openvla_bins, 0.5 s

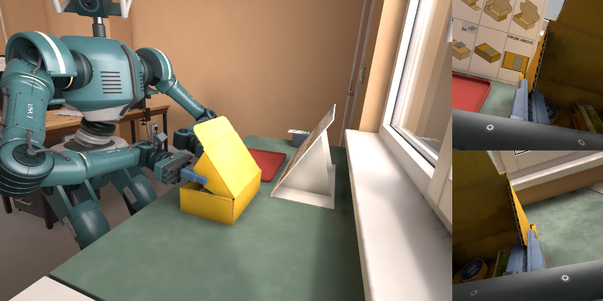R -59 75 660, 88 32 -35, -44 30 -85, 2. L 28 22 845, 90 29 -31, -39 23 -89, 2. Base. Camera 380, 3 -95 -30

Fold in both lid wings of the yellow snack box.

128 128 128 128 128 128 0 128 128 128 127 128 128 95 128 128 128
